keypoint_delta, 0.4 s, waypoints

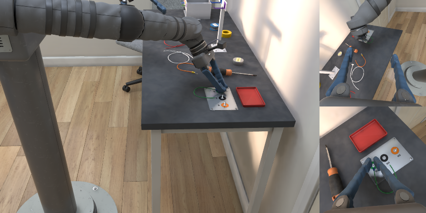R 239 635 1011, 54 81 -24, -41 0 -91, 6. L -41 430 1169, 54 61 -57, -84 38 -39, 124. Camera 655, 0 58 81, 100 -1 0

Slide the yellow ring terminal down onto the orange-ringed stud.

R500479500503500506497501494 L501501500534485516466515485
